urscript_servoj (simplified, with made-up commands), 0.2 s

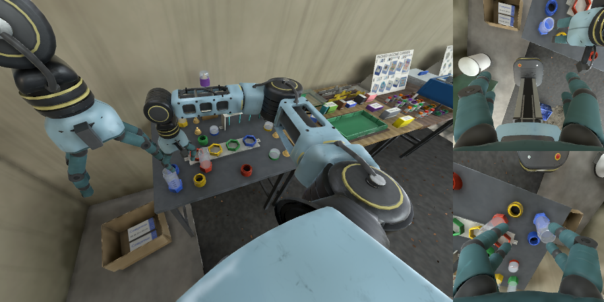R joints 89 39 -89 101 89 -91 -28, 473 -130 200, 1 0 -100, 0 100 0, 60, tips 19 -38 131, 19 38 131, -19 38 131, -19 -38 131. L joints 114 17 -83 96 -65 101 -7, 381 -1 384, 0 0 -100, 0 -100 0, 112, tips 19 66 131, 19 -66 131, -19 -66 131, -19 66 131. Torso joints 713. Base. Camera 115 -50 630, 51 -41 -76, -63 -78 0
right: servoj([1.5548, 0.6733, -1.5498, 1.7601, 1.5527, -1.5807, -0.4843])
right: rq_move(117)
right: set_thumb([0.019, -0.038, 0.131])
right: set_index([0.019, 0.038, 0.131])
right: set_middle([-0.019, 0.038, 0.131])
right: set_ring([-0.019, -0.038, 0.131])
left: servoj([1.9893, 0.2969, -1.4401, 1.6730, -1.1401, 1.7694, -0.1246])
left: rq_move(0)
left: set_thumb([0.019, 0.066, 0.131])
left: set_index([0.019, -0.066, 0.131])
left: set_middle([-0.019, -0.066, 0.131])
left: set_ring([-0.019, 0.066, 0.131])
set_torso([0.713])
set_base([0.000, 0.000, 0.0000])

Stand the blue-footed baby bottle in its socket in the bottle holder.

right: servoj([1.5551, 0.6315, -1.5492, 1.7156, 1.5523, -1.5816, -0.4866])
right: rq_move(116)
right: set_thumb([0.019, -0.039, 0.131])
right: set_index([0.019, 0.039, 0.131])
right: set_middle([-0.019, 0.039, 0.131])
